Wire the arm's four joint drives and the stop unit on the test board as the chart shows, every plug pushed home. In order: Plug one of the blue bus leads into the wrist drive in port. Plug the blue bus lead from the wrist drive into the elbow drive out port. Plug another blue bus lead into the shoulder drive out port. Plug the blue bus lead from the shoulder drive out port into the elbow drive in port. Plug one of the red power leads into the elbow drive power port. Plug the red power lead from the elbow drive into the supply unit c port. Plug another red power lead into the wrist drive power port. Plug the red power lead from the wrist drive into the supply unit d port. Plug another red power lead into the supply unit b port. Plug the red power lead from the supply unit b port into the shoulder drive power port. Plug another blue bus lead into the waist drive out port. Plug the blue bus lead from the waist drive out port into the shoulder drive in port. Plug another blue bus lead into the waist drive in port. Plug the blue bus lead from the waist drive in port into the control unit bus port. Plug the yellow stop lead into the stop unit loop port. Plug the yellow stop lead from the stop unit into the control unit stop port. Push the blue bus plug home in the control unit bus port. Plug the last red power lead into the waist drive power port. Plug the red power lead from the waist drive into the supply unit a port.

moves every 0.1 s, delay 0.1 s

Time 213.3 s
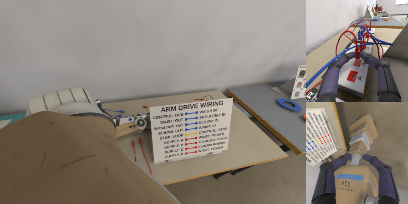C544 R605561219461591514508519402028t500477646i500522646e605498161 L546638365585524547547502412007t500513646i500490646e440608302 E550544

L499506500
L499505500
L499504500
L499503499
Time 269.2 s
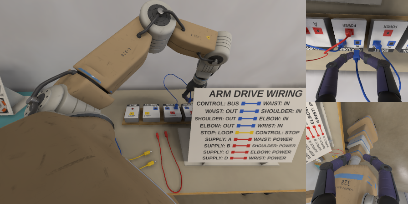C544 R603560218461591514508519402028t500477646i500522646e604498159 L551597356500598521400502491009t500512645i500487646e500511333 E550544

hold
hold
hold
hold
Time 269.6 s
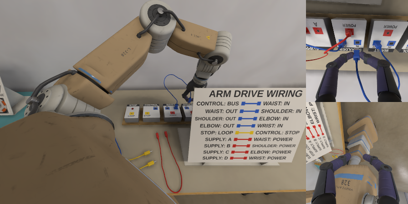C544 R603560218461591514508519402028t500477646i500522646e604498159 L551597356500598521400502491009t500512645i500487646e500511333 E550544

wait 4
L497508500
L497516499
L497517499
L498513500
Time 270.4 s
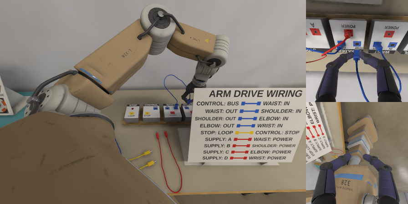C544 R603560218461591515508519402028t500477646i500522646e604498159 L551600356500598520400502491009t500512645i500487646e500513334 E550544

L498509499
L498506500
L498505500
L498505500
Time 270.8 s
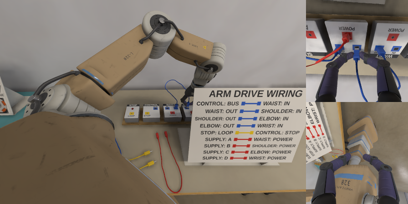C544 R603560218461591514508519402028t500477646i500522646e604498159 L551605356500598521400502491009t500512645i500487646e500516335 E550544

L498505499i500546464
L498504500
L498503500500501500500
hold
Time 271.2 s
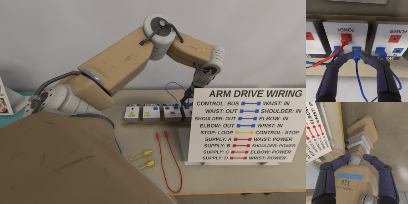C544 R603560218461591515508519402028t500477646i500522646e604499159 L551607356500598521400502491009t500512645i500487646e501517335 E550544

hold
hold
L498507501
L498513502
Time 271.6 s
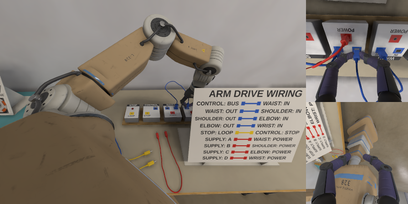C544 R603560218461591514508519402028t500477646i500522646e604498159 L551607356500598521400502492009t500512645i500487646e501517335 E550544

L498516502e503516503
L497517503500500500500t500469480i500545467
L497514503
L496513502
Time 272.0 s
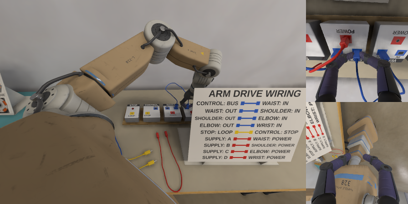C544 R604561219461591515508519402028t500477646i500522646e604499161 L552610357501598521400503492009t500512644i500487645e501521337 E550544

L496513500
L497512500
L497507500
L498502501
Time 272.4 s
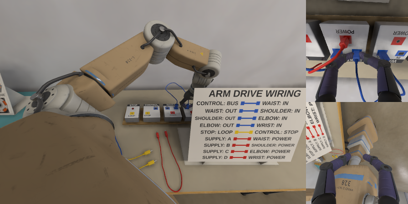C544 R604561219461591514508519402028t500477646i500522646e604499161 L552610357501598521400503492009t500512643i500487644e501521337 E550544

L498502501
hold
hold
hold
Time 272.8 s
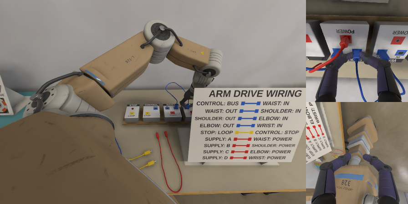C544 R603560218461591514508519402028t500477646i500522646e604498160 L551610356501598521400503492009t500512644i500487645e501520336 E550544

hold
L498500501
L498497500
hold
Lt500476487i500536478
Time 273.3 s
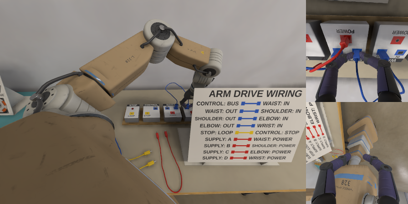C544 R603560218461591514508519402028t500477646i500522646e604498159 L551610356501598521400502492009t500512644i500487645e501520336 E550544

L498499500t500491497i500514495
L498501501t500501500i500499500
Lt500503500i500497500
L497501500t500504500i500496500
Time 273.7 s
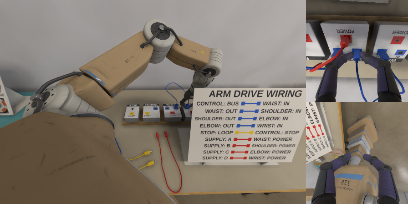C544 R603560218461591515508519402028t500477646i500522646e604499159 L551610356501598521400503492012t500514645i500485646e501520336 E550544

L498497499t500503500
L498491498
L498481496i500499500
L498473494t500502501i500498501
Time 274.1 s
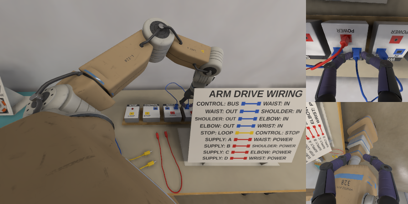C544 R603560218461591514508519402028t500477646i500522646e604499159 L551607355501598521400502492019t500517645i500482646e500519336 E550544

L498469493t500503501i500497501
L499469493t500504501
L498481496
L498493498
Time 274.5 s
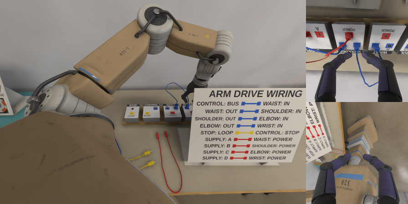C544 R603560218461591514508519402028t500477646i500522646e604499159 L551595353501598521400503492024t500521646i500480646e499512334 E550544

Li500499500
hold
L498498500t500502500i500498500
L496488499498500498500e496491499
L495478498495501496500e486485503
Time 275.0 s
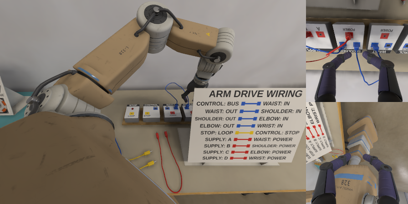C544 R603560218461591514508519402028t500477646i500522646e604499159 L551595353501598521400502492026t500522646i500479647e498511334 E550544

L493481500487503490500e467493519
L493489503480505482500e452506533
L493496506477507479500
L494499506479507479500
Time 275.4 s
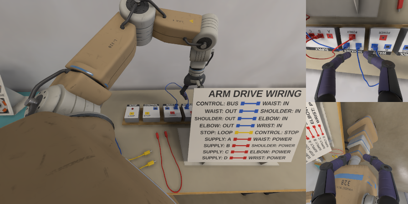C544 R603561218461591515508519402028t500477646i500522646e604499159 L549588352512599508401513494029t500523646i500478647e484508342 E550544

L496500505483505482500
L497500504488504487500
L498499501493502493500
L499499499497501497500
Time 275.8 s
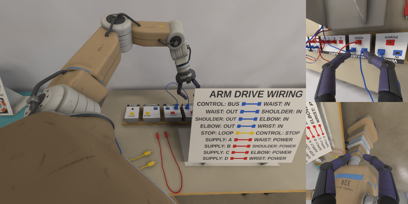C544 R603560218461591514508519402028t500477646i500522646e604499159 L549588354538590479407538495030t500523646i500478647e469517350 E550544

L499499499
hold
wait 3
L500499498
hold
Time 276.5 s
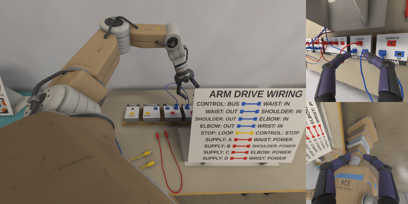C544 R603560218461591514508519402028t500477646i500522646e604499159 L549588354541588475409541495030t500523646i500478647e467518351 E550544

hold
hold
B501499503
B502494511
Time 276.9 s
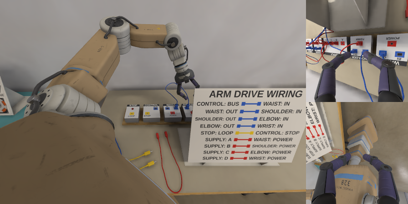C544 R603560218461591514508519402028t500477646i500522646e604499159 L549588354541588475409541495030t500523646i500478647e467518351 E550544

B505487522
B508481534
B511476544
B514470555
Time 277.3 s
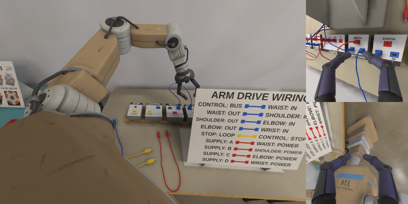C544 R604560218462591514508519402028t500477646i500522646e602499158 L549588354541588475409541495030t500523646i500478647e469518352 E550544

B516466563
B518463569
B520460575
B520459576
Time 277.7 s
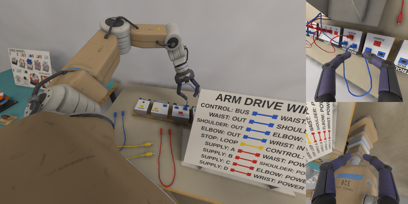C544 R604560218461591514508519402028t500477646i500522646e600499157 L549588354541588475409541495030t500523646i500478647e469518353 E550544

B521458578
B520458577
B519460573
B518463568
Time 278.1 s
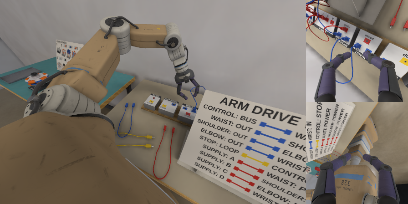C544 R603561218461591514508519402028t500477646i500522646e600499157 L549588354541588475409541495030t500523646i500478647e469518353 E550544

B516467562
B514471554
B511476543
B508482532
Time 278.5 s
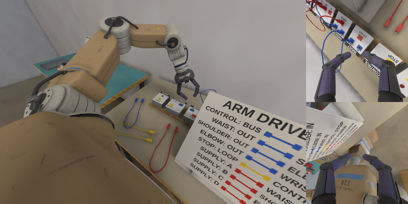C544 R603561218461591514508519402028t500477646i500522646e601499158 L549588354541588475409541495030t500523646i500478647e467518352 E550544

B505488521
B502495510
hold
hold
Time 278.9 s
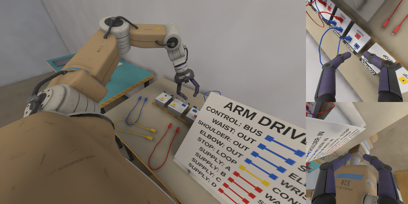C544 R603561218461591514508519402028t500477646i500522646e603499159 L549588354541588475409541495030t500523646i500478647e466518351 E550544

hold
hold
hold
R499496499 L499496499
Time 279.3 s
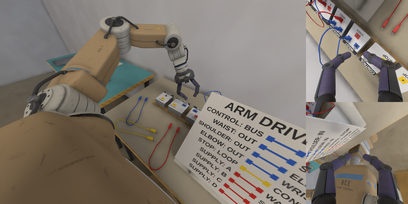C544 R603560218461591514508519402028t500477646i500522646e604499159 L549588354541588475409541495030t500523646i500478647e467518351 E550544

R498491499e500491503 L499490499e503500501
R498485499e500485502 L499484499e504498502
R499480499e500480503 L499480500e505492501
R499477499e499478504 L499477499e505488500
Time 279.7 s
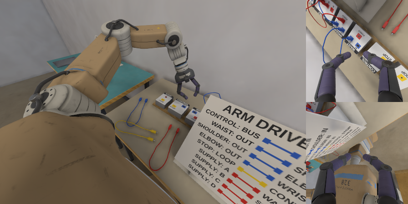C544 R604560218461591515508519402028t500477646i500522646e604499159 L549587354541588475409542495030t500523646i500478647e468522352 E550544

R499473500e498476505 L499473499e505485500
R499474500e498476505 L499474498e505484499
R499478499e500479504 L499478499e505485499
R499480499e501480503 L499480499e505485500
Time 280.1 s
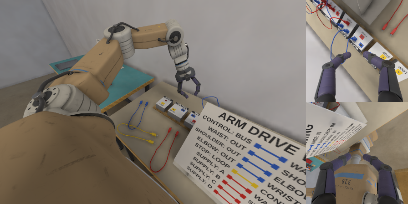C544 R604558219462591515508519402028t500477646i500522646e603498160 L550586354541588475409542495030t500523646i500478647e469525352 E550544

R499478499e500478503 L499477499e505483499
R498478499e500478503 L499477499e505483499
R498478499e500479503 L499478499e505484499
R499478499e500479504 L499479499e505484499
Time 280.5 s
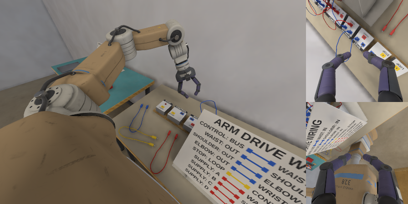C544 R604559219461591514508519402028t500477646i500522646e604497160 L550586355541588475409541495030t500523646i500478647e470526353 E550544

R499478500e500479504 L499478499e504483499
R498479500e501479504 L498479499e504483499
R498478499e500479503 L499478499e505483499
R499479499e500480503 L499479499e505484499
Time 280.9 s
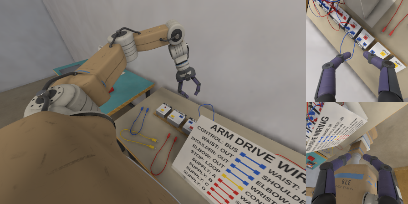C544 R605559219461591514508519402028t500477646i500522646e604498161 L550586355541588475409541495030t500523646i500478647e471529353 E550544

R499480499e501480503 L499480498e505485499
R499480499e501480503 L499479498e505484499
R499479499e501479503 L499478499e505484499
R498482499e502481503 L498482499e505486499
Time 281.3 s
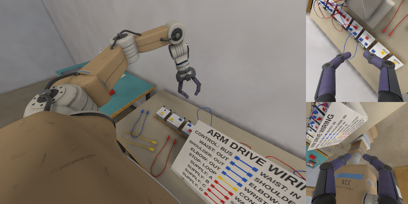C544 R605559219461591514508519402028t500477646i500522646e604497161 L551586355541588475409541495030t500523646i500478647e472529353 E550544

R498486499e503485502 L499487499e505490500
R499492499e502491503 L499492499e506497499
hold
hold
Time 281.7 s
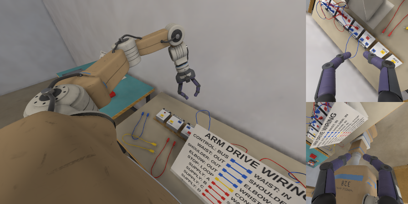C544 R605561219461591514508519402028t500477646i500522646e605498160 L551588355541588475409541495030t500523646i500478647e473533353 E550544

hold
hold
L498499499499500499500
L497502502495501494500e491505503
L496506505490502487500e479511505
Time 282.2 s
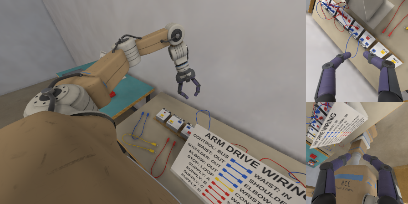C544 R605561219461591514508519402028t500477646i500522646e604498160 L551588355541588475409541495030t500523646i500478647e473533353 E550544

L492514512483499482500e473522505
L487523520477495479500e475533502
R498499500 L480534529476488479500
L475540534478481483500
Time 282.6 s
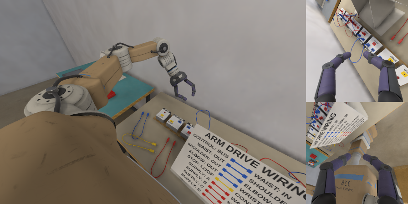C544 R605560219461591515508519402028t500477646i500522646e604498161 L549592358557572460419556485030t500523646i500477647e462542355 E550544

L472540536481477487500
L470537535483476489500
L469536534483475491500
L469536533482474493500
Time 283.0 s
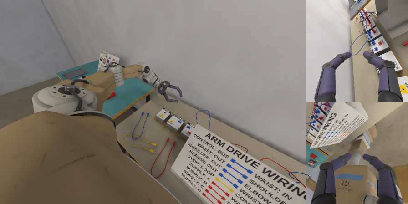C544 R605560219461591514508519402028t500477646i500522646e605498160 L538610375584540464446562443030t500523646i500477647e451560352 E550544

L469539530480471493500
L469539526480469494500
L467537519480469495500e474540471
L467533512482469495500e467540464
